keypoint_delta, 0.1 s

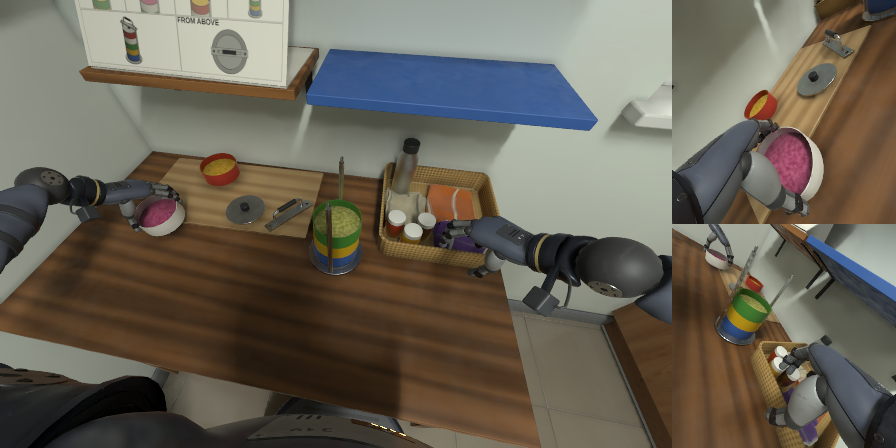R 247 449 270, -14 97 20, -54 -24 80, 59, tips 15 10 125, 24 84 126, 7 84 126, -10 40 66, -21 39 60. L -482 541 455, 2 100 8, -63 7 -77, 96, tips 16 10 123, 21 -111 120, 4 -111 124, -13 -108 121, -28 -103 103. Base. Head 8 52. Camera 597, 0 79 62, 100 0 0

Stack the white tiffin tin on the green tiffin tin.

R500500500t500500500i500500500m500500500r500500500l500500499 L501496507500496494495505484t494473501i499522505m502523502r501508502l500500500 E501500
